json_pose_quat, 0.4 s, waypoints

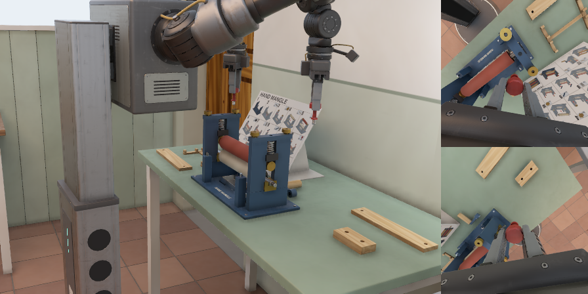R 423 -291 356, 0 0 -100, -57 -82 0, 31. L 435 139 334, 0 0 -100, 81 59 0, 31. Base. Camera -425 -1253 582, 48 83 -27, 87 -50 3
{"right": {"position": [0.423, -0.291, 0.356], "rotation": [0.001, -0.954, 0.300, 0.000], "gripper": 0.031}, "left": {"position": [0.435, 0.139, 0.334], "rotation": [0.002, -0.453, -0.892, -0.001], "gripper": 0.031}, "base": [0.000, 0.000, 0.000]}

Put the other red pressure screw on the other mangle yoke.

{"right": {"position": [0.423, -0.293, 0.355], "rotation": [0.002, -0.954, 0.300, 0.000], "gripper": 0.018}, "left": {"position": [0.435, 0.136, 0.334], "rotation": [0.002, -0.452, -0.892, -0.002], "gripper": 0.019}, "base": [-0.008, 0.000, 0.097]}
